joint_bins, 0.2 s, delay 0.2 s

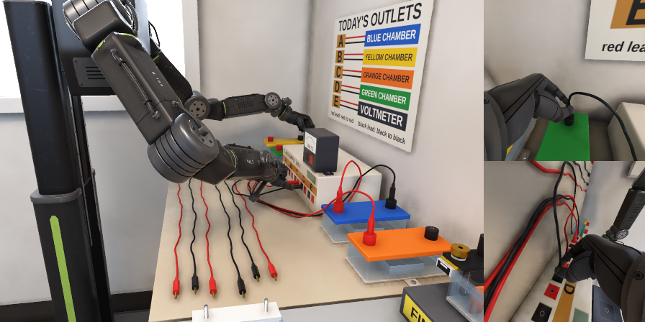R joints 32 35 -72 91 23 -10 -47, 516 -36 42, 82 13 -56, -16 99 -1, 0, tips 15 32 104, 14 51 106, 5 38 52, -9 36 47, -18 35 43. L joints 32 13 5 62 31 -43 22, 696 291 119, 38 -52 -77, -86 -50 -9, 0, tips 15 -32 103, 13 -51 105, 6 -38 53, -9 -36 48, -19 -35 44. Torso joints 821. Base. Camera 234 -935 410, 15 94 -30, 99 -15 0

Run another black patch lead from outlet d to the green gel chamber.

128 128 128 128 128 128 128 24 127 124 129 128 130 128 128 127 132 128 127 131 128 128 130 128 128 128 128 128 128 128 19 127 130 128 128 128 128 128 129 130 128 128 130 128 128 129 128 128 128 128
